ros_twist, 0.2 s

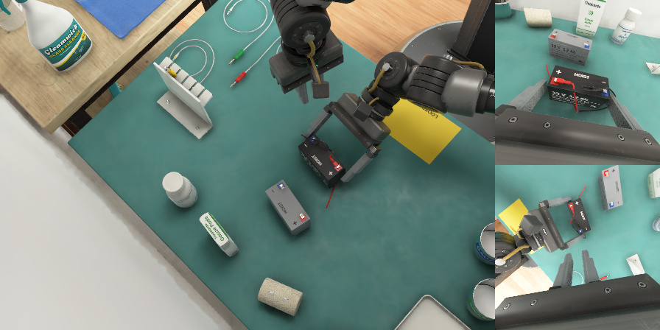R 646 -66 1020, 3 7 -100, 95 -31 1, 18. L 668 -6 857, 82 -13 -56, -16 -99 0, 108. Camera 951 251 1831, -15 -35 -92, -69 71 -15

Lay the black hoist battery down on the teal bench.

right_twist: {linear: {x: 0.000, y: 0.000, z: 0.000}, angular: {x: 0.00, y: 0.00, z: 0.00}}
right_gripper: {position: 0.018}
left_twist: {linear: {x: 0.025, y: -0.003, z: -0.017}, angular: {x: 0.01, y: 0.00, z: 0.02}}
left_gripper: {position: 0.108}
